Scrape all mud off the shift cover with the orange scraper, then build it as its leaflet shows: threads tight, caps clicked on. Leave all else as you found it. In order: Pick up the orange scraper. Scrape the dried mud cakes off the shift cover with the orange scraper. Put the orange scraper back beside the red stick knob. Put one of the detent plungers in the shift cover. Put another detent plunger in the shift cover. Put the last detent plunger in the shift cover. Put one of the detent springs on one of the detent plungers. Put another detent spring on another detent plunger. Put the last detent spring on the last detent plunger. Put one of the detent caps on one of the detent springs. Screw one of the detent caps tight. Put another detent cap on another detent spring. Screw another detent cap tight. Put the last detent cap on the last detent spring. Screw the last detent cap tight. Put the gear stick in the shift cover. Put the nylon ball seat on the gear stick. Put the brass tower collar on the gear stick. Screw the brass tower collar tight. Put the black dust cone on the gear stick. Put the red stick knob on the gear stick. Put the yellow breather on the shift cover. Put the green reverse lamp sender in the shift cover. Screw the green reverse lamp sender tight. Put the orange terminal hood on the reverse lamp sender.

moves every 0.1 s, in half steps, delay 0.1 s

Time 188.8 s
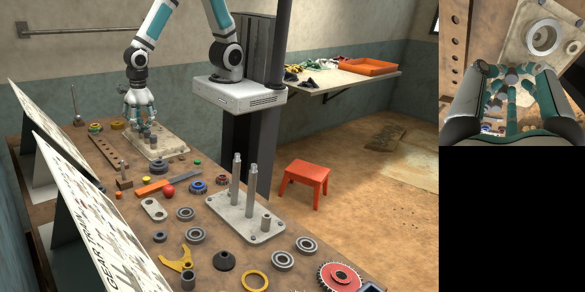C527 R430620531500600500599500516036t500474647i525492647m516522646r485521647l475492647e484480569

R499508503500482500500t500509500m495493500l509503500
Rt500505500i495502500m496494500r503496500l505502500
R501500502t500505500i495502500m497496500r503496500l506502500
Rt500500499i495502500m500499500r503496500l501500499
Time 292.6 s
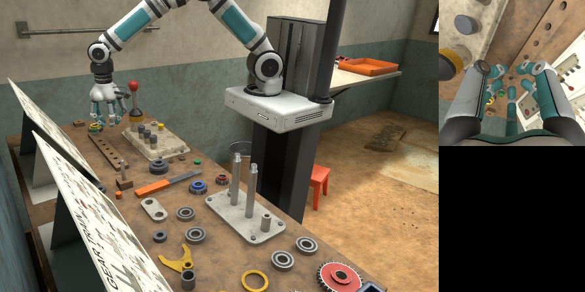C527 R400615522500600500403500474035t500474647i525492646m515521646r485521646l475492646e485499538

R438522534500456500500
R444522545500454500500
R451522553499454503500
R463520559499456503500
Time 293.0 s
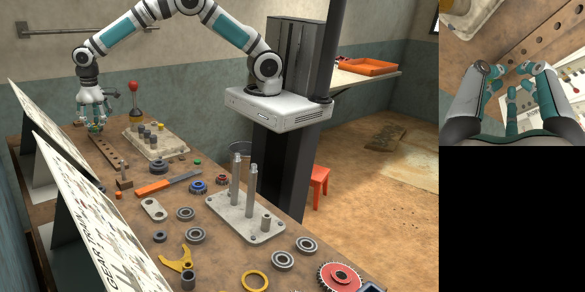C527 R386620529501600500418501443035t500474647i525492646m515521646r485521646l475492646e475510541

R477516561501460502500
R489510546501470502500
R496504520500486500500
hold
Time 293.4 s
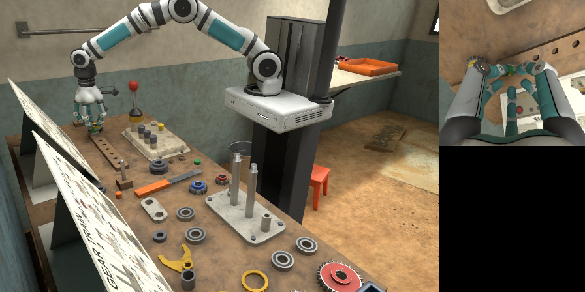C527 R379624542500600500438500421035t500474647i525492646m515521646r485521646l475492646e471515546

hold
hold
hold
hold
R504496501
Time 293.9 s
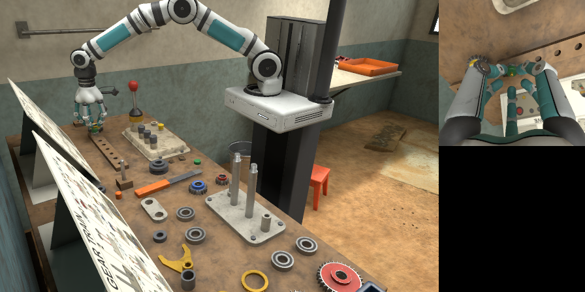C527 R379624542501600500439500420035t500474647i525492646m515521646r485521646l475492646e470516546

hold
hold
hold
R500514500
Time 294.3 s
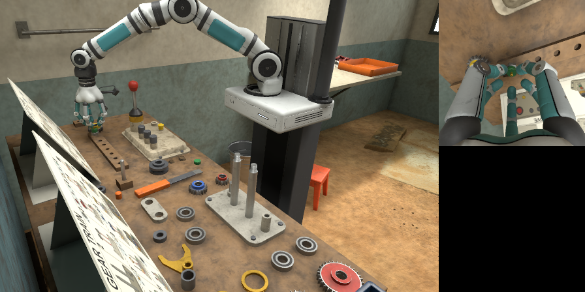C527 R380624542500600500439500420035t500474647i525492646m515521646r485521646l475492646e471516546

R501530502
R501534502
R501528502t500502500i499501500m499499500r501499500l501500500
R502516499t500505500i496502500m497496500r503496500l504501500
